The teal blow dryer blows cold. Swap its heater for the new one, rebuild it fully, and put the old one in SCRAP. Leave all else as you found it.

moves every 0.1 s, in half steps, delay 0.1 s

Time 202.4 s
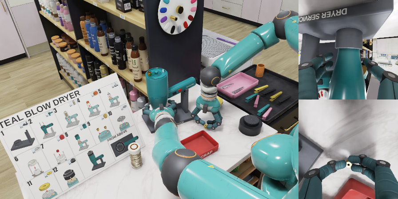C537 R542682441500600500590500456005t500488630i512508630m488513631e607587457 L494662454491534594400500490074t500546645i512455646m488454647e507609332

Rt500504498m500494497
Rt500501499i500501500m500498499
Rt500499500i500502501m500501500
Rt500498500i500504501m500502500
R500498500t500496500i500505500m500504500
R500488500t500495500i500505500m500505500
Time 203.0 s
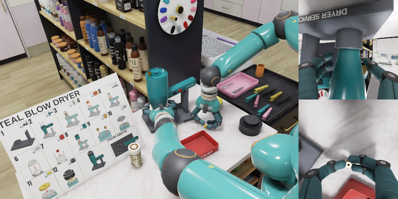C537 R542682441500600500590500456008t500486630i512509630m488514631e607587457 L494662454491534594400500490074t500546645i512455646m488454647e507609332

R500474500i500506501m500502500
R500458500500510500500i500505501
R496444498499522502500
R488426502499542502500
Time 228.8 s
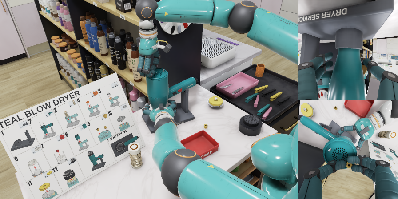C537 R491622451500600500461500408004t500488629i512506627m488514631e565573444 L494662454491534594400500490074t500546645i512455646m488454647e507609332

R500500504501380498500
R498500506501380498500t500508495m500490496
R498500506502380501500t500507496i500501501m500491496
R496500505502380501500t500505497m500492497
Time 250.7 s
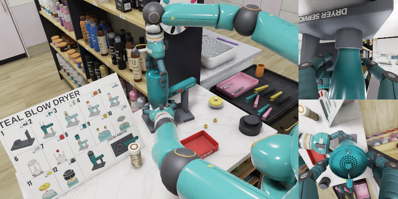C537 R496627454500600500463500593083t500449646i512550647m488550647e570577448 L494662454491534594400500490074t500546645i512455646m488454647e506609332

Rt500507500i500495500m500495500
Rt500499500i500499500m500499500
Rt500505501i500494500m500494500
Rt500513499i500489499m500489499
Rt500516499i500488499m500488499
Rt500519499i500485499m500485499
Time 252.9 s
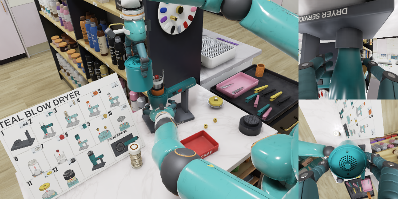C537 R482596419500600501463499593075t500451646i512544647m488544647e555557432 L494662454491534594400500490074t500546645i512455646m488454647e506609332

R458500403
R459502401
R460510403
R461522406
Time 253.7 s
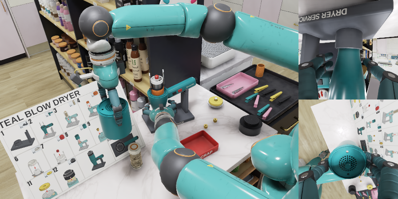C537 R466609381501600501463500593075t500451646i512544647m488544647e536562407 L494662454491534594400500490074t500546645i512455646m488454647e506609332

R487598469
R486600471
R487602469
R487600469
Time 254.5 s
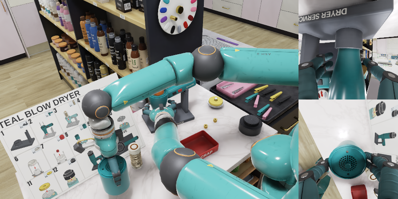C537 R460652368500600500463500593075t500451646i512544647m488544647e529585398 L494662454491534594400500490074t500546645i512455646m488454647e506609332

R496562494
R499544497
R500526500
R500514500
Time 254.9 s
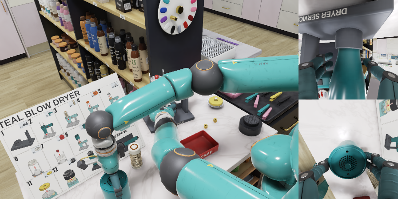C537 R460664366500600500463500593075t500451646i512544647m488544647e528593394 L494662454491534594400500490074t500546645i512455646m488454647e506609332

R500508500
hold
hold
R500500500
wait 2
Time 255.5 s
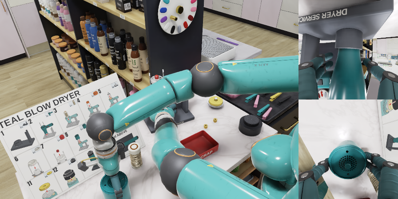C537 R460665366500600500462500593075t500451646i512544647m488544647e528594393 L494662454491534594400500490074t500546645i512455646m488454647e506609332

hold
R500500500
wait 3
R499502502t500513499i500490499m500490499
R499504502500502500500t500504500i500497500m500497500
Rt500499500i500501500m500501500
R500500500500500500500t500498500i500502500m500502500
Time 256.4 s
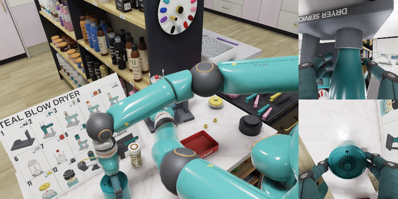C537 R459665366500600500463500593077t500450645i512545647m488544647e528594393 L494662454491534594400500490074t500546645i512455646m488454647e506609332

R500488500t500497500i500503500m500503500
R500468500t500496500i500505500m500505500
R500436500t500495500i500507500m500507500
R504412502t500498500
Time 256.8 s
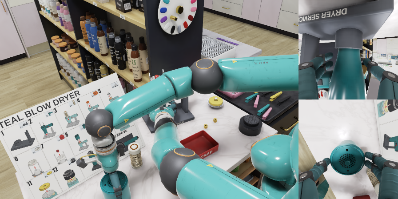C537 R459662366500600500463500593083t500447646i512548647m488548647e528592394 L494662454491534594400500490074t500546645i512455646m488454647e506609332

R506398511
R510396523t500501500
R513396531
R515396537
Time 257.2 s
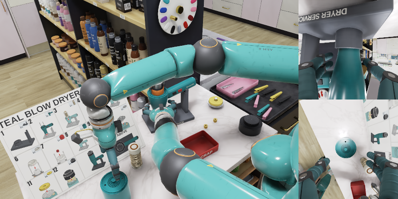C537 R461642369500600500463499593090t500445646i512553647m488553647e529580399 L494662454491534594400500490074t500546645i512455646m488454647e506609332

R516398539
R518398540
R518398540
R519400544
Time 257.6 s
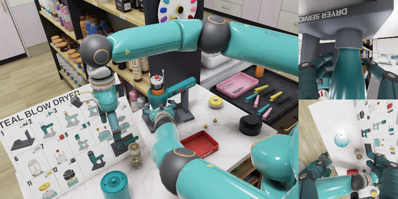C537 R464619377500600500463500593090t500446646i512553647m488553647e533568406 L494662454491534594400500490074t500546645i512455646m488454647e506609332

R525412556
R529426570
R536456586
R540484597
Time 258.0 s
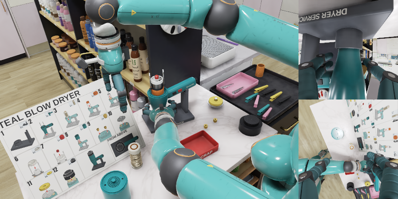C537 R469600389500600500463500593090t500446646i512553647m488553647e539559412 L494662454491534594400500490074t500546645i512455646m488454647e506609332

R543510602
R541520601
R540528598
R541532599
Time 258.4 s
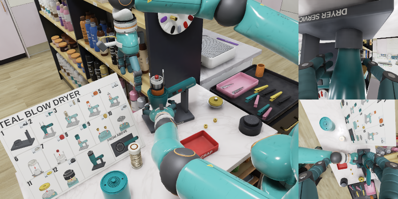C537 R479601413500600500463500593090t500446646i512553647m488553647e549560427 L494662454491534594400500490074t500546645i512455646m488454647e506609332

R541534599
R540534598
R540532597
R539532594
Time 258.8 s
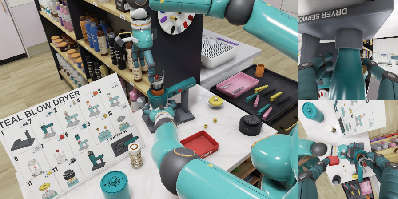C537 R488608434500600500463500593090t500446646i512553647m488553647e560564439 L494662454491534594400500490074t500546645i512455646m488454647e506609332

R535528584502500501500
R528524568
R520516547
R512510529
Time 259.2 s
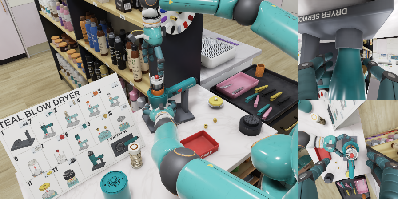C537 R494613450500600500463500593090t500446646i512553647m488553647e568568445 L494662454491534594400500490074t500546645i512455646m488454647e506609332

R505504513
hold
hold
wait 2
R498512499t500509500i500492500m500492500
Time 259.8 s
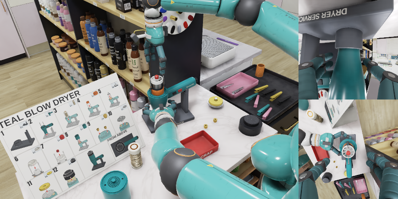C537 R496614454500600500463500593090t500446646i512553647m488553647e570568446 L494662454491534594400500490074t500546645i512455646m488454647e506609332

R498524499t500512500i500488500m500488500
R500534500t500511500i500488500m500488500
R499538502i500489500m500490500
R500546500t500504500i500495500m500495500
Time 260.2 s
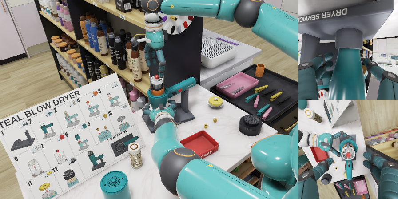C537 R496619454500600500463500593070t500456646i512543647m488543647e570570447 L494662454491534594400500490074t500546645i512455646m488454647e506609332

R500548500t500504500i500496500m500496500
R500538500t500498500i500497500m500497500e503508503
R500526500t500504499i500493499m500493499
R500512500t500503500i500498500m500498500
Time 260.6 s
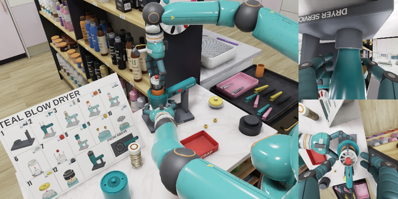C537 R496628454500600500463500593060t500460646i512538647m488537647e571574448 L494662454491534594400500490074t500546645i512455646m488454647e506609332

Rt500511499i500495499m500494499
Rt500501500i500503500m500503500
hold
hold
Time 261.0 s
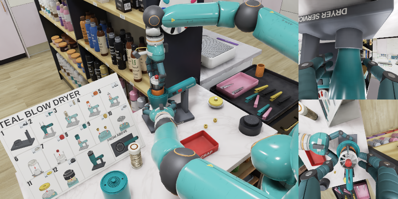C537 R496630454500600500463500593049t500466645i512533646m488532646e571574448 L494662454491534594400500490074t500546645i512455646m488454647e506609332

R500500500500502500500t500505500i500496500m500496500
Rt500512500i500488500m500488500
Rt500512500
Rt500501500i500499500m500499500
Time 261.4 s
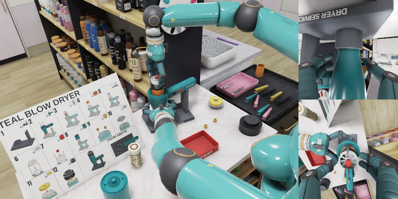C537 R496630454500600500464500593046t500468645i512532646m488531646e571574448 L494662454491534594400500490074t500546645i512455646m488454647e506609332

Rt500503499i500500499m500500499
R500498500t500509497i500496498m500496498
R500488500t500512496i500492498m500492498
R500476500t500510497
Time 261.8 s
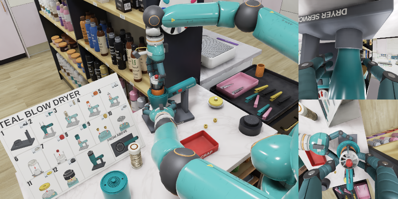C537 R496630454500600500464500593039t500472645i512529646m488528646e571574448 L494662454491534594400500490074t500546645i512455646m488454647e506609332

R500456500t500511497i500490498m500490498
R500438500
R501418498t500511497i500490498
R506410496
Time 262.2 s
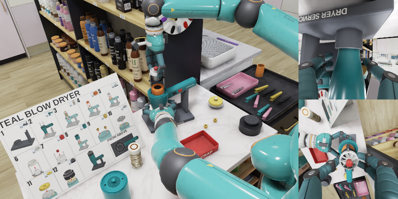C537 R496619454500600500464500593038t500473645i512528646m488528646e571570447 L494662454491534594400500490074t500546645i512455646m488454647e506609332

R535424484
R568452472
R590486466
R593518463
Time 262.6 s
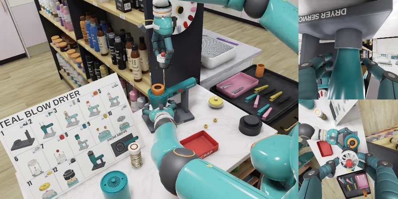C537 R505605450499600501464499593038t500473645i512528646m488528646e577564448 L494662454491534594400500490074t500546645i512455646m488454647e506609332

R586544464499498497500
R578562467
R568576472
R562582476e562510508
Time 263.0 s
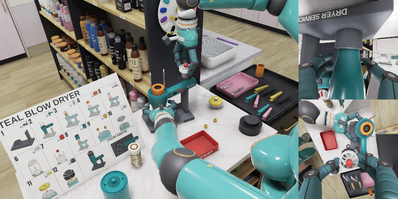C537 R524616442500600501463499593038t500473645i512528646m488528646e596565454 L494662454491534594400500490074t500546645i512455646m488454647e506609332

R557584476
R555586477
R555588477
R557586478
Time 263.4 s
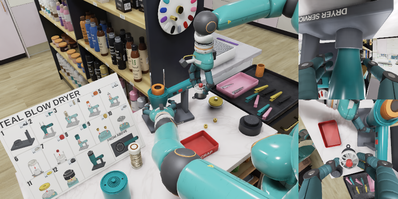C537 R536634437501600500463500593038t500473645i512528646m488528646e608568455 L494662454491534594400500490074t500546645i512455646m488454647e506609332

R557584478
R555584477
R552586478
R547586480
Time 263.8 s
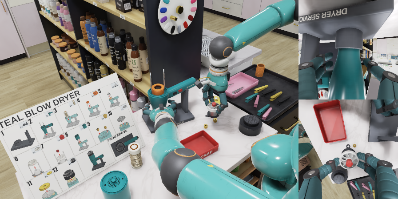C537 R547651433500600500463500593038t500473645i512528646m488528646e616572456 L494662454491534594400500490074t500546645i512455646m488454647e506609332

R534580486
R521568491e494520504
R510550497
R502534501
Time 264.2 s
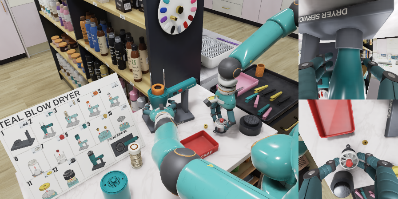C537 R555670430501600500463500593038t500473645i512528646m488528646e617577456 L494662454491534593400500490074t500546645i512455646m488454647e506609332

R500520500
R500510500
R498504499
hold
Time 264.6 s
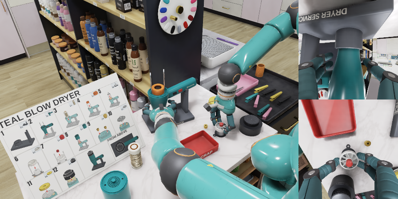C537 R555674430500600500463500593038t500473645i512528646m488528646e616579457 L494662454491534594400500490074t500546645i512455646m488454647e506609332

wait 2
Rt500506499i500495499m500495499
Rt500501500i500499500m500499500
Rt500499500i500502500m500502500
R500498500t500498500i500503500m500503500
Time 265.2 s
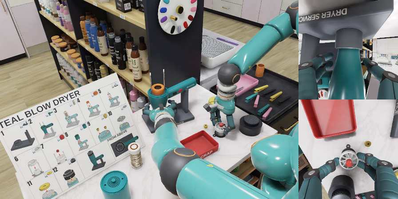C537 R555674430500600500463500593039t500472645i512528646m488528646e615579457 L494662454491534594400500490074t500546645i512455646m488454647e506609332

R500486500t500497500i500504500m500504500
R500470500t500492500i500507500m500507500
R497448501t500492500
R492428503m500505500
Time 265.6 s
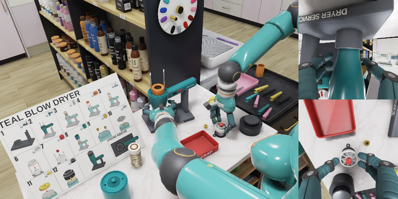C537 R555672430500600500463500593045t500469645i512532646m488531646e616578456 L494662454491534594400500490074t500546645i512455646m488454647e506609332

R479414509
R463412515i500502501m500502501
R449416520
R443420522
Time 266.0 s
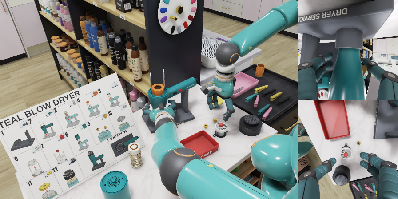C537 R550653432500600500463500593058t500462645i512537646m488537646e618572455 L494662454491534594400500490074t500546645i512455646m488454647e506609332

R440420525e459484500
R440420525
R440422525
R438422524
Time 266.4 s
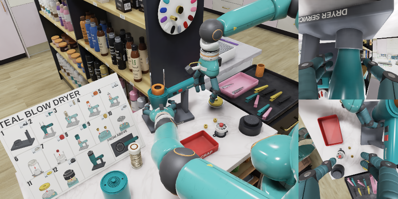C537 R539638436501600500463500593059t500462645i512538647m488538647e610569455 L494662454491534594400500490074t500546645i512455646m488454647e506609332

R438424524
R436426525
R430436529
R422452533e423490483
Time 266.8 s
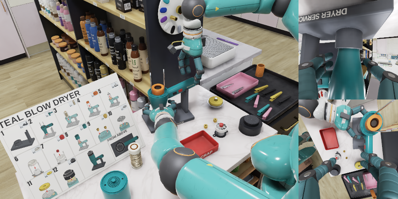C537 R524619442501600500463500593059t500462645i512538647m488538647e598567454 L494662454491534594400500490074t500546645i512455646m488454647e506609333

R415476534e420492478
R414494536e419502475
R424510532502502501500
R439512527
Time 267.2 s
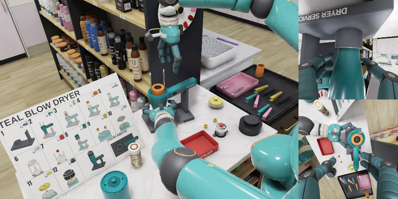C537 R506612449501600500463501593059t500462645i512538647m488538647e580566450 L494662454491534594400500490074t500546645i512455646m488454647e506609332

R457508519
R476506512
R489504506
hold
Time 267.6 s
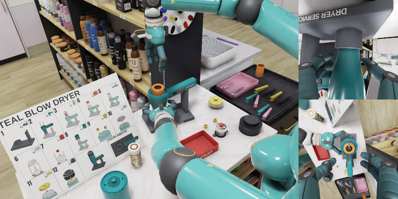C537 R496614453501600500464500593059t500462645i512538647m488538647e570567446 L494662454491534594400500490074t500546645i512455646m488454647e506609332

hold
hold
hold
R502512501
R504524502
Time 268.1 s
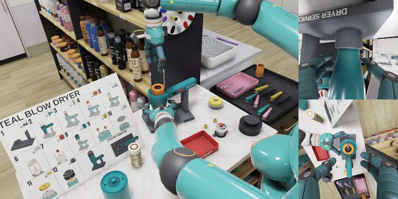C537 R496614454500600500464500593059t500462645i512538647m488538647e570568446 L494662454491534594400500490074t500546645i512455646m488454647e506609332

R504536502
R502544501
R500560500
R500572500
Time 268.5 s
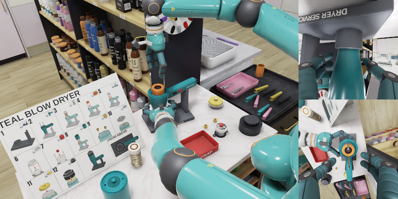C537 R496622454500600500464500593059t500462645i512538647m488538647e571571447 L494662454491534594400500490074t500546645i512455646m488454647e506609332

R498572499
R497560501
R500544500
R500528500
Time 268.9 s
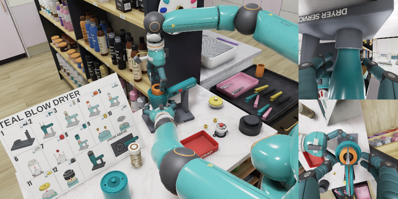C537 R496635454501600500464500593059t500462645i512538647m488538647e571577448 L494662454491534594400500490074t500546645i512455646m488454647e506609332

R500514500
hold
hold
hold
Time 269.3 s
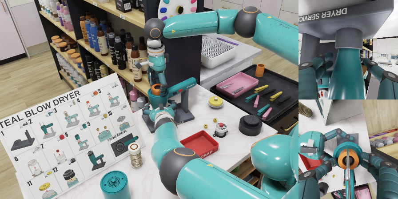C537 R496640454500600500464500593059t500462645i512538647m488538647e571579449 L494662454491534594400500490074t500546645i512455646m488454647e506609332

Rt500508501i500491500m500491500 Lt500491500i500509500m500508500
Rt500512501i500488500m500488500 Lt500488500i500512500m500512500
Rt500512500i500488500m500488500 Lt500488500i500512500m500512500
Rt500503499i500498499m500498499 Lt500488500i500512500m500512500
Rt500512496i500492497m500492497 Lt500496499i500502499m500504499
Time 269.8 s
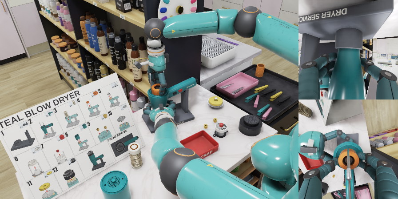C537 R496640454500600500464500593043t500469646i512530647m488529647e571579449 L494662454491534594400500490056t500537645i512465647m488463647e506609332

Rt500522492i500484495m500484495 Lt500486497i500508498m500512498
Rt500526490i500479494m500480494 Lt500475493i500516496m500519496
R500496500 Lt500472492i500519496m500522495
R500490500t500526490i500477493m500479494 Lt500471491i500520495m500524494
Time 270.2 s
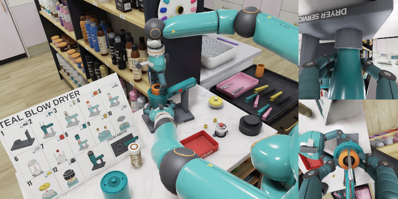C537 R496640454500600500464500593040t500472645i512530646m488529646e571579449 L494662454491534594400500490052t500535645i512468646m488464647e506609332

R500482500
R500466500 Li500520495
R500452500 Lm500524494
R498434499
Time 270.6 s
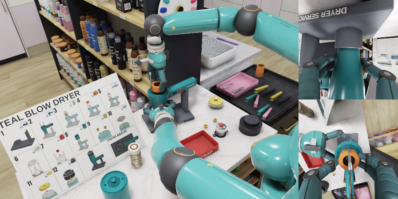C537 R497637454501600500464500593040t500472645i512530646m488528646e571578449 L494662454491534594400500490051t500534645i512468646m488464647e506609332

R499422497
R501408498499502502500
R507404499500506500500
R537420500500516500500
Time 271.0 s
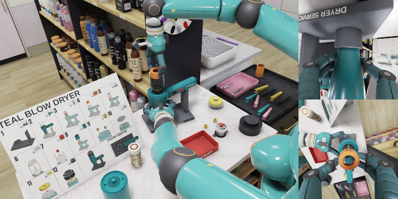C537 R497619454500600500465500594040t500472645i512530646m488528646e571571447 L494661454491534594400500490051t500534645i512468646m488464647e506608332

R569446500500528500500
R594486504498536499500e592482529
R598516503498536499500
R598536503498536499500
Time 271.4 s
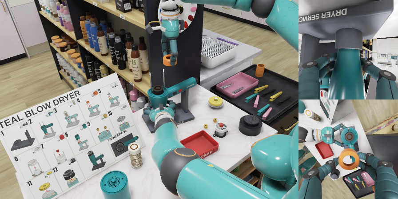C537 R512610454499600500485500599040t500472645i512530646m488528646e583565451 L494662454491534593401500490051t500534645i512468646m488464647e506609332

R594548502498536499500
R590554502500534500500
R588558502501534498500
R586558501498536499500
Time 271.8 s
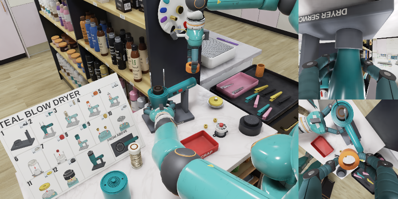C537 R532621455499600501512499599040t500472645i512530646m488528646e605566455 L494662454491534593400500490051t500534645i512468646m488464647e507609332

R584560502498536499500
R576568503498534499500
R570576503500534500500
R564582502500536500500
